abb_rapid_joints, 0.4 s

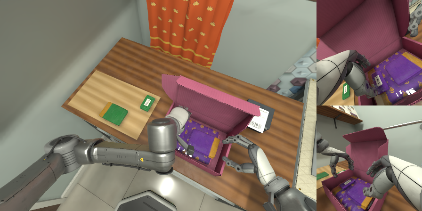R joints 30 58 -64 109 2 -5 96, 573 -117 154, 2 71 -70, 91 28 31, 43, tips 14 24 134, 25 82 135, 6 83 135, -11 86 131. L joints 32 26 -52 114 9 -89 65, 592 69 126, 1 -4 -100, -100 1 -1, 76, tips 11 -6 134, 24 -98 136, 7 -99 135, -11 -101 131. Torso joints 798. Base. Camera 385 37 729, 37 24 -90, 47 -88 -4
T_ROB_R: MoveAbsJ [29.5,58.4,-64.0,109.1,2.4,-5.2,96.1], vmax, fine, tool0;
T_ROB_R: g_MoveTo 42.6;
T_ROB_R: Set_thumb [14.2,23.7,133.6];
T_ROB_R: Set_index [24.6,81.8,135.2];
T_ROB_R: Set_middle [6.4,83.2,135.3];
T_ROB_R: Set_ring [-11.1,86.4,131.3];
T_ROB_L: MoveAbsJ [31.9,26.1,-51.8,113.7,8.9,-89.4,64.9], vmax, fine, tool0;
T_ROB_L: g_MoveTo 75.9;
T_ROB_L: Set_thumb [11.3,-6.5,134.2];
T_ROB_L: Set_index [24.4,-97.9,135.5];
T_ROB_L: Set_middle [6.7,-99.3,135.5];
T_ROB_L: Set_ring [-11.1,-100.8,131.3];
Set_torso [798.4];
Set_base [0.0,0.0,0.0];

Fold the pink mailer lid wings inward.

T_ROB_R: MoveAbsJ [40.8,57.0,-74.4,116.7,6.5,-32.4,99.2], vmax, fine, tool0;
T_ROB_R: g_MoveTo 54.3;
T_ROB_R: Set_thumb [13.4,15.9,134.0];
T_ROB_R: Set_index [24.4,85.2,135.2];
T_ROB_R: Set_middle [6.4,87.3,135.3];
T_ROB_R: Set_ring [-11.1,85.8,131.2];
T_ROB_L: MoveAbsJ [23.5,38.7,-37.7,119.2,25.9,-68.3,55.2], vmax, fine, tool0;
T_ROB_L: g_MoveTo 56.9;
T_ROB_L: Set_thumb [12.3,-15.4,134.1];
T_ROB_L: Set_index [24.4,-86.5,135.4];
T_ROB_L: Set_middle [6.7,-87.6,135.4];
T_ROB_L: Set_ring [-11.1,-89.0,131.3];
